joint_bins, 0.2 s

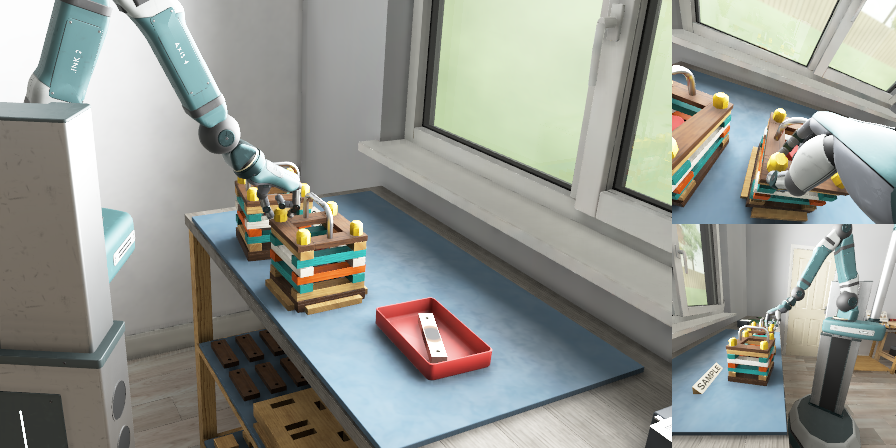R joints 58 11 143 -16 29, 311 -349 176, 32 4 -95, 16 -99 1, 14, tips 14 26 124, 15 66 125, 6 43 73. Torso joints 663. Base. Camera -1036 -507 714, 92 3 -38, 4 -100 3

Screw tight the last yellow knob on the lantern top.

123 128 115 152 55 49 128 127 128 128 129 128 128 128 128 128 128 128 128
